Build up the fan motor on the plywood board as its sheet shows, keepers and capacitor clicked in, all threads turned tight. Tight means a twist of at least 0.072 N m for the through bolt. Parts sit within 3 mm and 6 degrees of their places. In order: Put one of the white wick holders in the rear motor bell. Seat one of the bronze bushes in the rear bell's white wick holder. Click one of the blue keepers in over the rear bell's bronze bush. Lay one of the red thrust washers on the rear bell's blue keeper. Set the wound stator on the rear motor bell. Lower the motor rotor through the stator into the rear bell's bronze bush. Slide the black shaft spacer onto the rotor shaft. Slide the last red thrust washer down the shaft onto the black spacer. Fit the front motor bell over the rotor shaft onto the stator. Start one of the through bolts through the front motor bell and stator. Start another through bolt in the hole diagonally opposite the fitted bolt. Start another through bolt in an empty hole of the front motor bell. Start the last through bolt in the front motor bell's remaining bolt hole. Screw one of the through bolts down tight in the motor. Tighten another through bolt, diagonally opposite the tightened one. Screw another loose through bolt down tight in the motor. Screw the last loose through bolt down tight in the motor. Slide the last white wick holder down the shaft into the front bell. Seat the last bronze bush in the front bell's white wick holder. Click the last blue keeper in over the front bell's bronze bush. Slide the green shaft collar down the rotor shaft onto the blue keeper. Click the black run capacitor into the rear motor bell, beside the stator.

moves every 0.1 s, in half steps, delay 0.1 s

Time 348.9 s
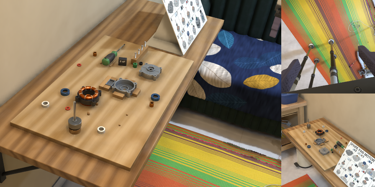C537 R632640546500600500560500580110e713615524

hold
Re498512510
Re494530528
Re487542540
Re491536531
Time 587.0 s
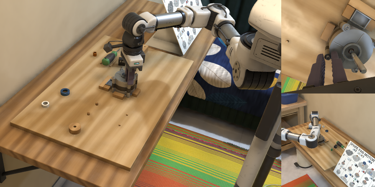C537 R508700535500600500464500593009e585651584

R500500500500508500500
R500500500500550500500
R500500500500594500500e500500500
R500500500500618500500
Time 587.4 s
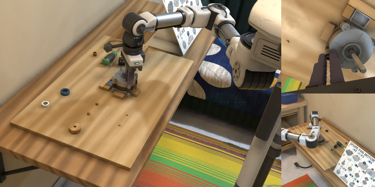C537 R508700535500600500475500597008e585650584

R502500499500622500500
R502500499500622500500
R502500499500622500500
R501498497499622498500
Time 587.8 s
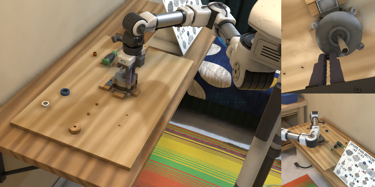C537 R508700535499600500558500581008e585649584

R501498497499622498500e497494499
R499498498500622500500
R499498498500622500500
R499498498500622500500
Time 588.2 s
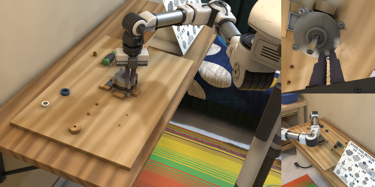C537 R508700535500600500600500506008e585647584

R499498498500622500500
R499498498501622502500
R499498498501622502500e499490498
R499498498501622502500
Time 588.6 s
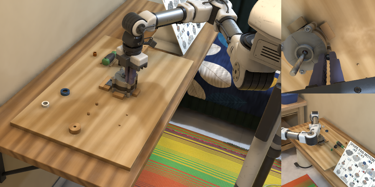C537 R509700535500600500567500426008e585643584

R497498499498622501500
R497498499500622500500
R497498499501624502500
R497498499501624502500
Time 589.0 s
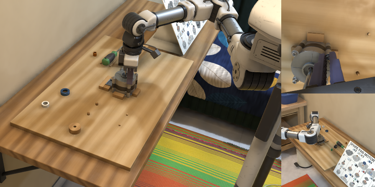C537 R509700535500600499485499401008e586641583

R497498499501622502500e498484497
R498498501500622500500
R498498501500622500500
R498498501500622500500
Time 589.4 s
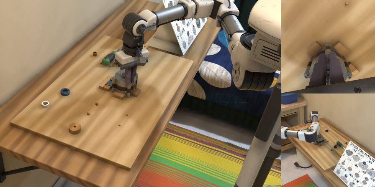C537 R509700535500600499413500450008e586637583

R498498501500622500500
R498498501500622500500e500478496
R498498501502614499500
R500498500502574499500
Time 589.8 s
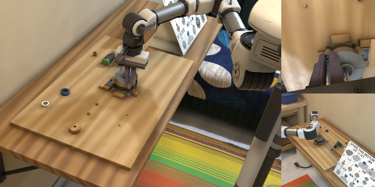C537 R508700535500600499407500536008e586632582

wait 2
R500498500500500500500
R500498500500500500510
R500498500500500500506
hold
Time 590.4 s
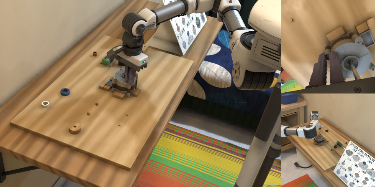C537 R508700535500600500423500564008e586630581

hold
hold
hold
R500500500500492500500
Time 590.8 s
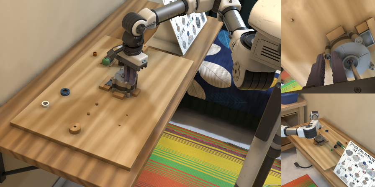C537 R508700535500600500423500564014e586630581

R500500500500450500500
R500500500500406500500
R501500502500382500500e501530506
R500500500500378500500
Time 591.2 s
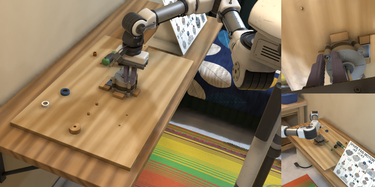C537 R508700535500600500403500524014e586631582

R500500500500378500500
R500500500500378500500
R500502500500378500500
R500500500500378500500
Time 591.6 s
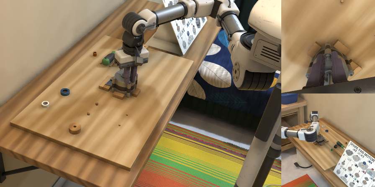C537 R508700535500600500421500439014e586637583

R500500500500378500500e497524502
R500500500500378500500
R500500500500378500500
R500500500500378500500
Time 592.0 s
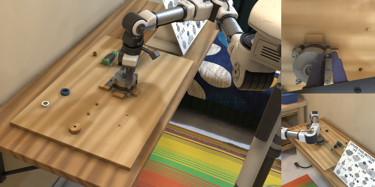C537 R508700535500600500497500400014e586641583

R500500500500376500500
R500500500500376500500
R500500500500378500500
R500500500500378500500e498520501
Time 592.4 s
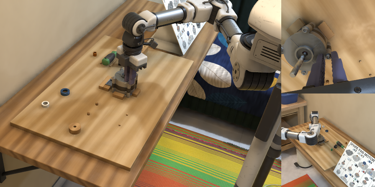C537 R508700535500600500576500436014e585644584

R500500500500378500500
R500500500500378500500
R500500500500378500500
R500500500500378500500
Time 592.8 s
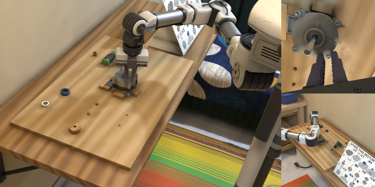C537 R508700535499600500598501519014e585647584

R500500500500378500500
R500500500500378500500
R500500500500378500500e495516499
R500500500500378500500
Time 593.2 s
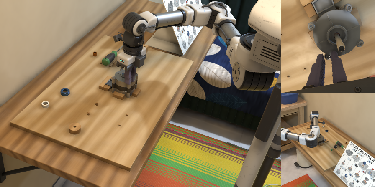C537 R508700535499600499547501588014e585649584

R500502500502378499500
R500502500502386499486
R500500500500426500500
hold
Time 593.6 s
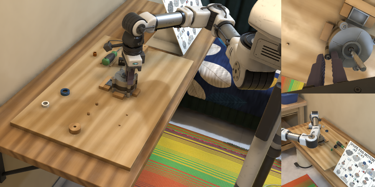C537 R508700535500600500467500594014e585651584

R500500500500496500500
R500500500500508500500
R500500500500550500500
R500500500500594500500
